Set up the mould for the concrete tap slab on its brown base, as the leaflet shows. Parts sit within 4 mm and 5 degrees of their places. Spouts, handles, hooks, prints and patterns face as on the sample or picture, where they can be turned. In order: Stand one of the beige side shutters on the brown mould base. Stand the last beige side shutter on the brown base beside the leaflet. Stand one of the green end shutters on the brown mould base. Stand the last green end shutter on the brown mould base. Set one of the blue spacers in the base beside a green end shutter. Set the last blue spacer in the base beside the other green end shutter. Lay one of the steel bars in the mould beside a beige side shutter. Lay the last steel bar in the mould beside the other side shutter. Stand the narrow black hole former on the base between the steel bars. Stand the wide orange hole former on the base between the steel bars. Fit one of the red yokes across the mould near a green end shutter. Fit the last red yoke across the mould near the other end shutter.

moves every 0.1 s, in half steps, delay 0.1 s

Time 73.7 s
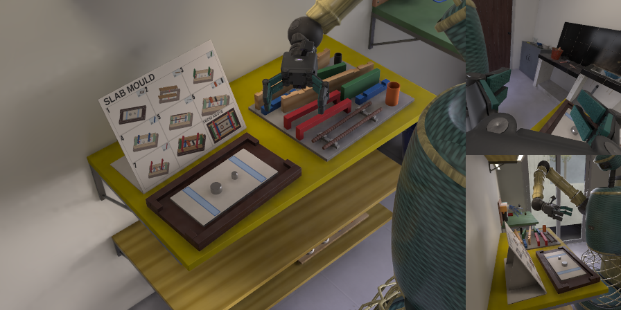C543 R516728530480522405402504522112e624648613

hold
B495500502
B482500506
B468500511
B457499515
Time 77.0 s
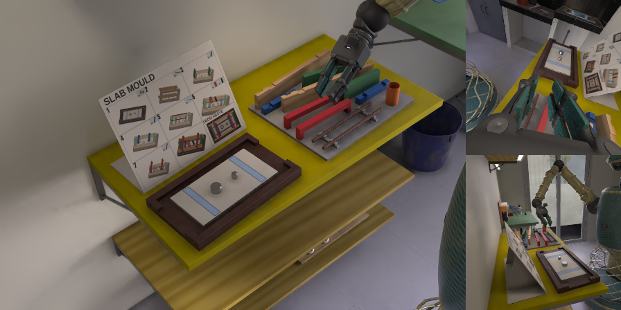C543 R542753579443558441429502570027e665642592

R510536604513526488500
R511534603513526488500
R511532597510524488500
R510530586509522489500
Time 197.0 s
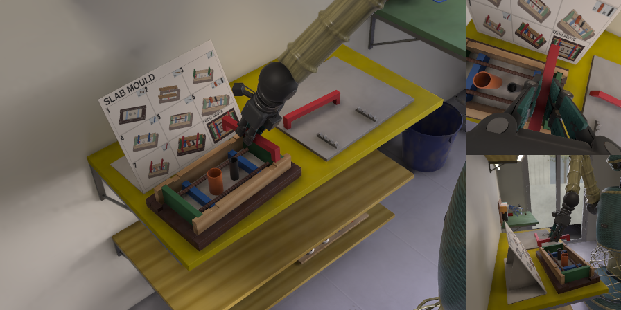C543 R490756543471589535574498567016e597624532

hold
hold
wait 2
R500516500
R500532500
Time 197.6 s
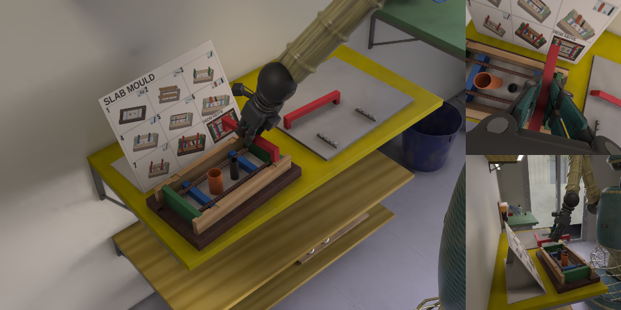C543 R490757543471589535574498567016e596624531

R500532500
R500520500
R501510498
R503506497
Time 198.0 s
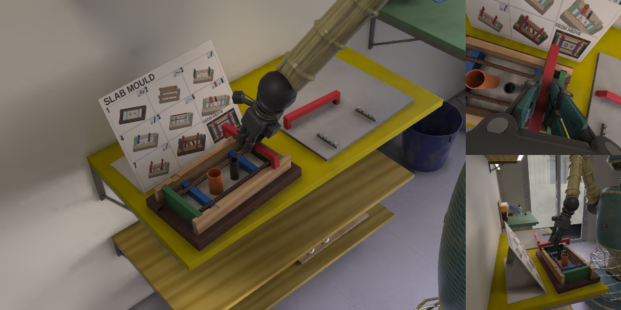C543 R491763543471589535574498567016e592626530

R503504497
R503504497
R501506498
R501508498
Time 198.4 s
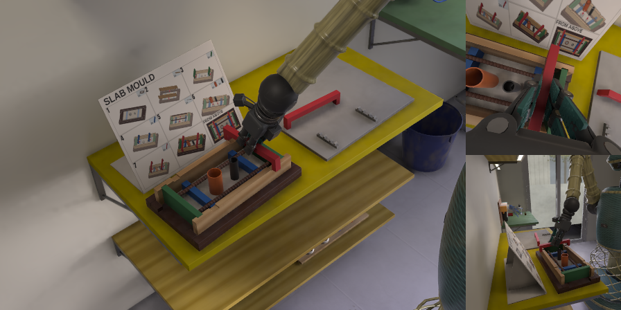C543 R491764542471589535574498567016e592626528

R501510498503500503500
R501512498505500504500
R501516498
R502520501503500500500e487508497
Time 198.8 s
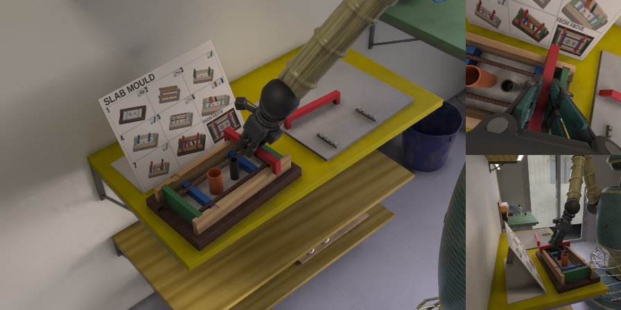C543 R491767542469588536574498567016e589626523

R500514500e493508515
Re500506521
R498500499
R498502499
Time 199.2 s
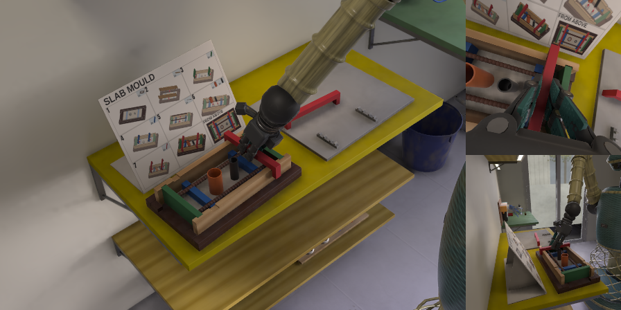C543 R491769542469587537574497567016e588628526

R498504499
R501504498
R503502500
hold
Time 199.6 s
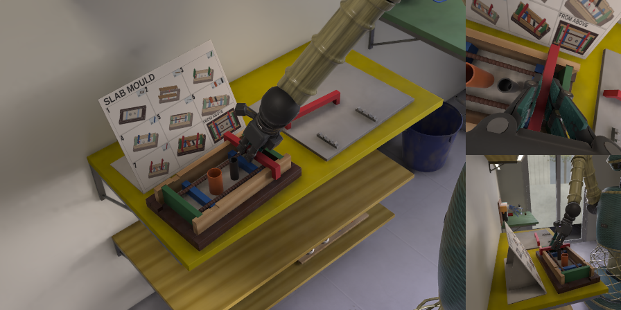C543 R491770542469587537574498567016e588628526

hold
hold
hold
hold
R500502500500500500510
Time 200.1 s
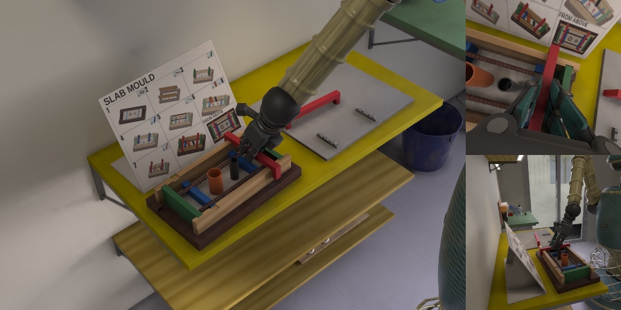C543 R491770542469587537574498567016e588628525

R500502500500500500508
hold
hold
hold
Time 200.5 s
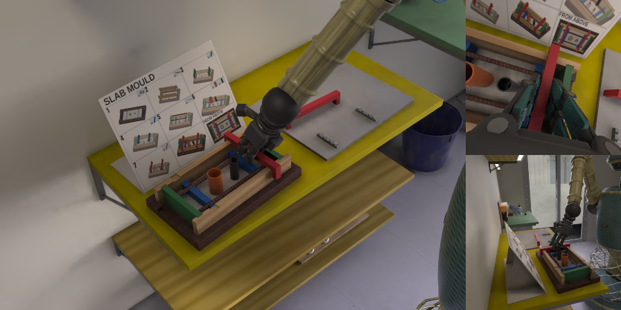C543 R491770542469587537574498567025e588628525

hold
R500484500
R500468500
R502446501
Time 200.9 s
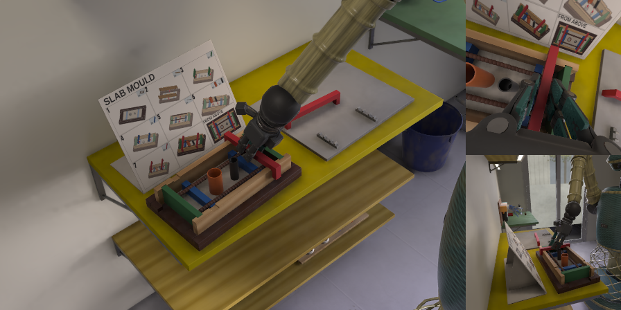C543 R491767542469587537574498567024e590627527

R503434505502498501500
R514438517505496504500
R526450534508492509500
R542464552511484512500
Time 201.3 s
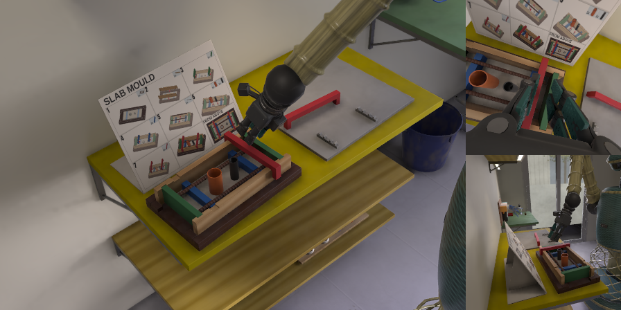C543 R494754546464585539571498570024e602621529

R556476567512476513500e560464467
R557488568509470511500e559472493
R554498563505466507505e567490561
R548506560503464503500e569504597
